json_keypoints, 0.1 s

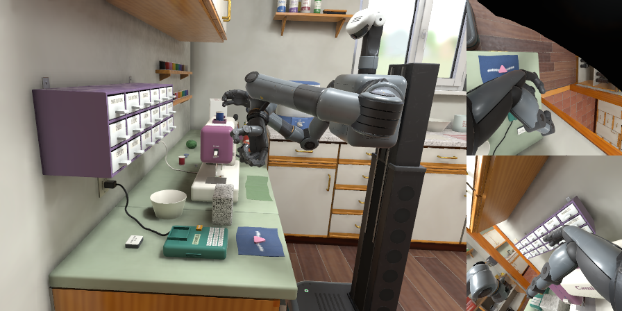R 508 -59 384, 0 99 -14, 99 2 17, 96, tips 17 -13 122, 29 106 124, 6 107 125, -18 107 121. L 503 405 287, 65 73 -19, 48 -21 85, 24, tips 17 -18 108, 26 -74 109, 6 -44 74, -13 -41 66. Camera 502 1168 477, 2 -97 -25, -100 -3 4
{"right": {"points": [507.7, -177.6, 401.5, 450.5, -60.3, 374.8, 564.9, -57.5, 394.0], "thumb": [16.8, -12.7, 121.9], "index": [29.1, 105.9, 123.5], "middle": [5.6, 107.0, 124.6], "ring": [-18.0, 106.8, 121.1]}, "left": {"points": [424.5, 316.8, 310.4, 513.5, 400.0, 305.7, 492.3, 409.1, 268.4], "thumb": [17.4, -18.5, 108.2], "index": [26.4, -73.9, 108.8], "middle": [5.6, -43.8, 74.4], "ring": [-13.2, -40.5, 65.8]}}

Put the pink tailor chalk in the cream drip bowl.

{"right": {"points": [507.6, -177.0, 402.1, 450.3, -59.6, 375.4, 564.6, -56.7, 394.7]}, "left": {"points": [439.7, 300.6, 301.3, 509.4, 398.9, 280.4, 488.0, 393.9, 238.7], "thumb": [16.7, -16.2, 107.2], "index": [26.3, -76.3, 108.6], "middle": [5.6, -43.9, 75.4], "ring": [-13.1, -40.8, 66.4]}}
